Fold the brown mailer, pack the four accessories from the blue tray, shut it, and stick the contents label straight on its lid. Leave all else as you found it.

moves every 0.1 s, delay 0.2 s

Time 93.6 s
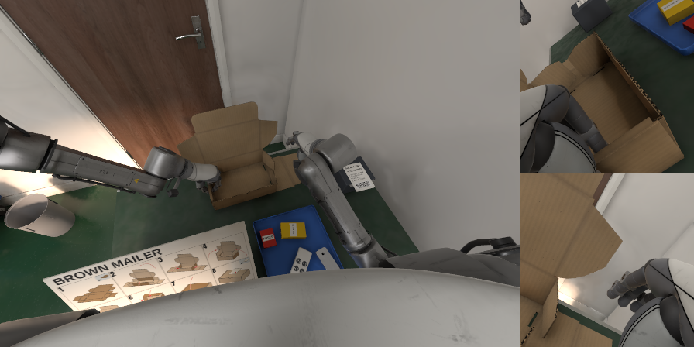C558 R533645355490599512481486597104t508486632i525616633m506616633r489617629e579644259 L457673339498600500406498467003t515469634i519448632m507451563r489454560e379562303 E491557

Lt502480494
Lt502480494
R502501501 Lt502479494
R503501501 Lt502479494
Lt502479494
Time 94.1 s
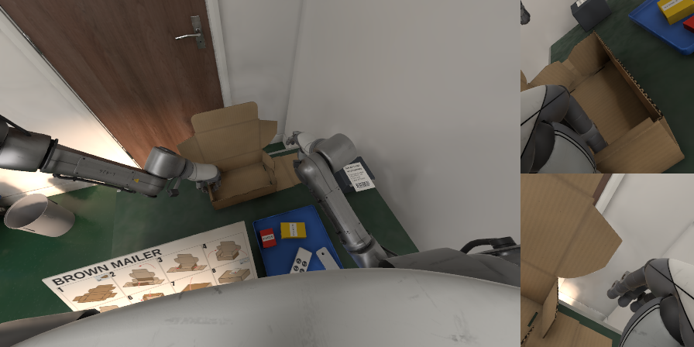C558 R533645355490599512481486597104t508486632i525616633m506616633r489617629e579644259 L457673339498600500406498467003t515470634i519449632m507451563r489454560e379562303 E491557

Lt502479494
Lt502479494
Lt502479494
R501500501i499500500m500497500 Lt502479494
Rt500501501i496499501m499480498r499486502 Lt502479494
Rt500502501i494497501m499445480r498456495 Lt502479494
Rt500503501i493496501m500441462r499433466 Lt502479494
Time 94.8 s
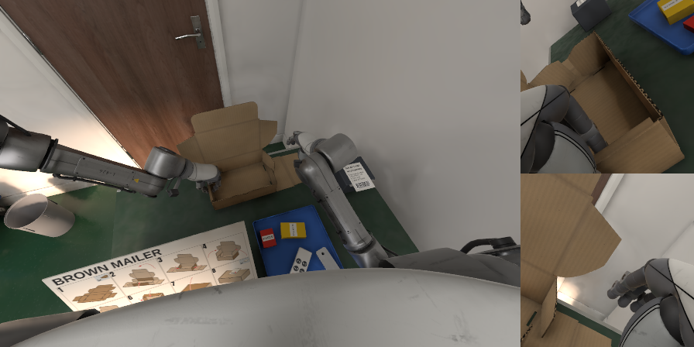C558 R533645356490599512481486597104t508486632i524616633m506613633r489616629e579644259 L457673339498600500406498467003t515470634i519449632m507451563r489454560e379562303 E491557

Rt500503501m501461457r501447448 Lt502479494
Rr501477456 Lt502479494
Rr501496479 Lt502479494
Rm500499493r501499493 Lt502479494
